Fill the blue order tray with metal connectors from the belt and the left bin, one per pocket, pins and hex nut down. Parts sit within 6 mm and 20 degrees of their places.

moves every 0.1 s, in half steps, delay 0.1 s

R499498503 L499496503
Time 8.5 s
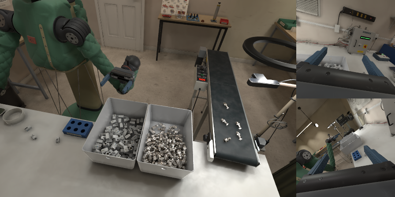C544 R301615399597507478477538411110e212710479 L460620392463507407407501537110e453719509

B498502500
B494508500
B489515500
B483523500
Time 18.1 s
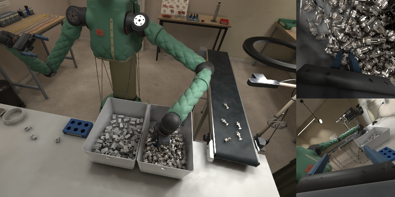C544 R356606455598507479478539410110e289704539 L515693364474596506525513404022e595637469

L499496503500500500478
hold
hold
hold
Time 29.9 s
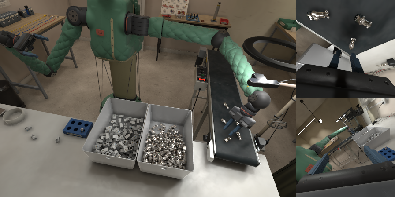C544 R356606455598507479478539410110e289704539 L612669369459588477539494408032e619601507

L529514489505494509500e487488456
L515516498503496505500e490496469
L503510501e494500478
Le495498484
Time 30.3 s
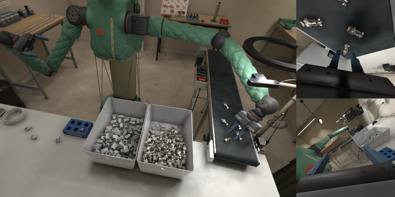C544 R356606455598507479478539410110e290703540 L617673367454586479543501410032e617599501

hold
hold
hold
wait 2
L494494501
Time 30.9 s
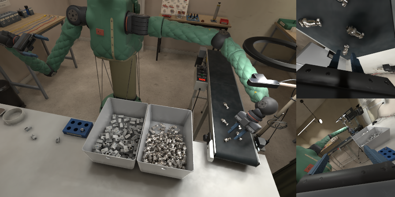C544 R356606455598507479478539410110e290703540 L617673367454587479543501410032e617599500

L492494502
hold
hold
hold
L499506503
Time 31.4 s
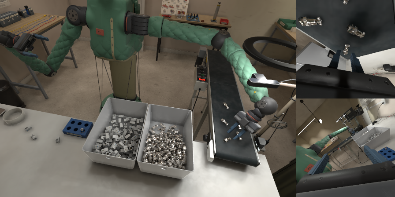C544 R356606455598507479478539410110e290703540 L616673367454587479543501410032e617599500

L499516503499498498500
L499524503
L499524503
L501520502
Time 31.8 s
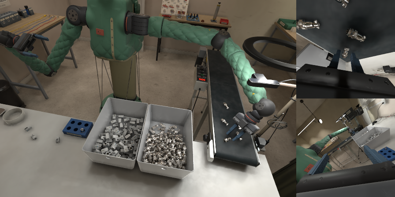C544 R356606455598507479478539410110e290703540 L616677367455587478544500410032e617599500

L499512503
hold
L498498504
L499496503498498501468
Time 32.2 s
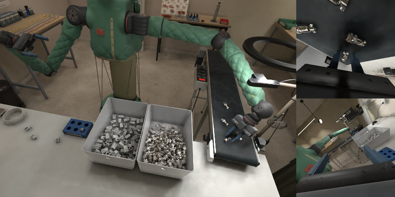C544 R356606455598507479478539410110e290703540 L617680367455587478543500410032e617600499

L499496503
L499496503500500500500
hold
hold
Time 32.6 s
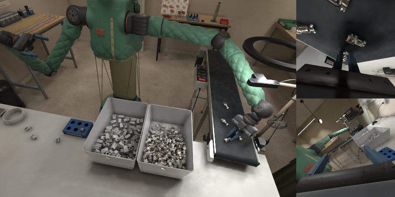C544 R356606455598507479478539410110e290703540 L617680367455587478544500410016e617600499

hold
L497482502499500498500
L491468505498500497500
L477452509494504494500
L462444514491506489500
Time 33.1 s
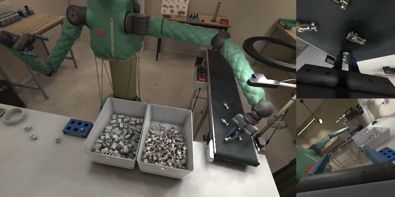C544 R356606455598507479478539410110e290703540 L616678367456587478544499410016e617600501

L438444522487510482500
L420448526483514475500e511514549
Re498502489 L405454525481516472500e511520545
L400456524481516472500e505520532
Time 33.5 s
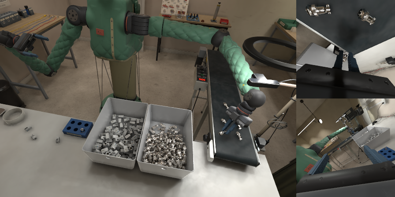C544 R356606456598507479478539410110e289703540 L605668371465590472537486408016e620601511

L398454518484516474500
L400454517490516476500
L400448510494516475500
L401444502497518476500
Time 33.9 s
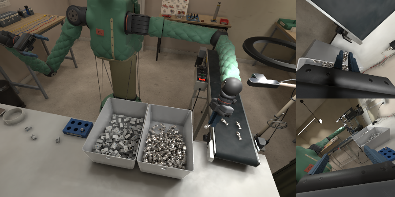C544 R356606455598507479478539410110e289703540 L585659374479591465522470407016e621604517

L398444499500520477500
L400448498500520477500
L397454497501520476500
L394462499501522476500
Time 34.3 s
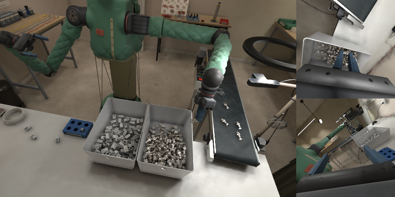C544 R356606455598507479478539410110e289703540 L565649374490594466504466406016e620600509

L391474501500522477500
L390488504498522478500e471468426
L389498507497524480500e468464426
L389502510495526480500e465466423
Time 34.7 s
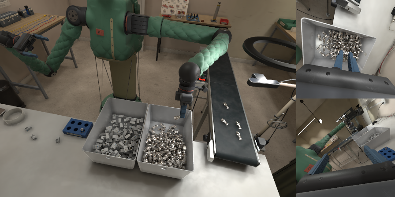C544 R356606455598507479478539410110e289703540 L543644374501594467484468407016e615594495

L388508512495526480500
L387510515493526481500
L387508515491526482500
L388506517491526482500
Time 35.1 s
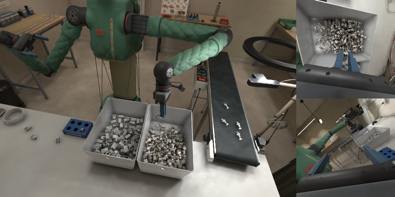C544 R356606455598507479478539410110e289703540 L520646375509592462463468413016e609589481

L385502519493526481500e445468414
L386498521493526481500e437464412
L388494520490526480500e433464414
L388494520488528481500e426472414
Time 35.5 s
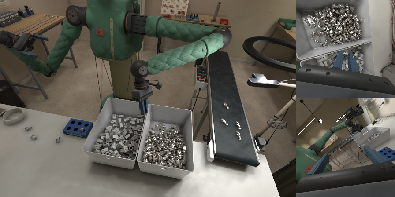C544 R356606455598507479478539410110e289703540 L497647378513588455443470423016e598583465

L388492520488528481500e419470414
L387490518488526481500e411472412
L386492516488526484500e406476415
L382496514488526484500e399474416
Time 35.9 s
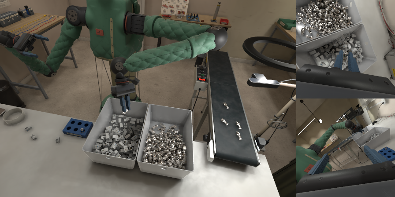C544 R356606455598507479478539410110e289703540 L474647382516583446426473438016e584576449

L384502513486524485500e391478419
L386504509485522483500e385484420
L389510507485520483500e379488424
L388518505485520483500e369492428
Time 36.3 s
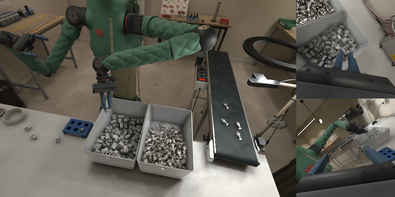C544 R356606455598507479478539410110e289703540 L451647384515575436414478454016e563571433

L393528505482518483500e365502433
L396532503479516480500e358510437
L400540501477514479500e352518443
L402548501477512479500e349526449
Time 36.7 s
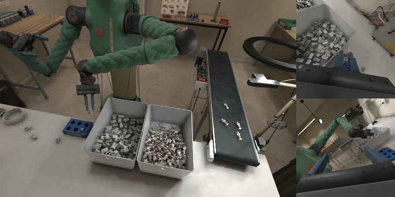C544 R355606455598507479478539410110e289703540 L428653384515565425407485468016e536570419

L408556500476510480500e352534457
L420562500477510481500e361540468
L434566500479508485500e378546476
L451564500484506489500
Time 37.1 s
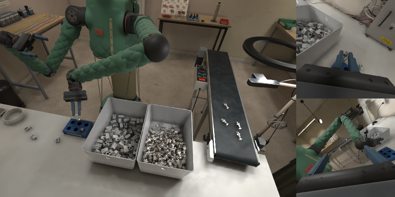C544 R355606455598507479478539410110e289703540 L409665383518549415403495476016e507575411

L468558501490506492500
L484548501494504494500
L494534501
L499522503
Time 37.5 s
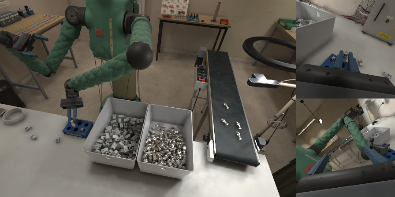C544 R355606455598507479478539410110e289703540 L401677383518541410402500480016e493584408

L501510502
hold
hold
hold
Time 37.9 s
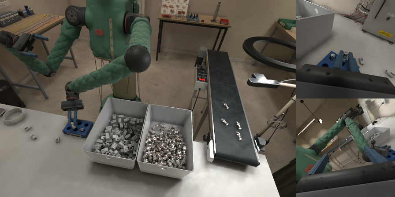C544 R355606456598507479478539410110e289703540 L400680383518540410402500480016e491586408

hold
hold
L506498501
L507498500
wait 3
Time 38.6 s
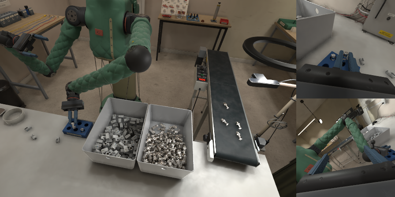C544 R355606456598507479478539410110e289703540 L401681383518540410402500480016e492586408

L501508502e486506499
L502520503498500501500e483516499
L502524503e487528498
L502524503e492528498
L501520502
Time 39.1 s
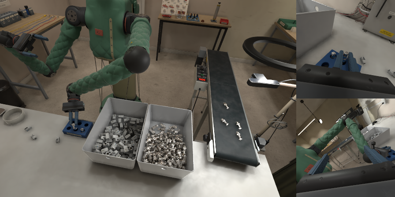C544 R355606456598507479478539410110e289703540 L401684383518540410402500480016e490588408

L501518502
L501520502
L503520501
L503518501
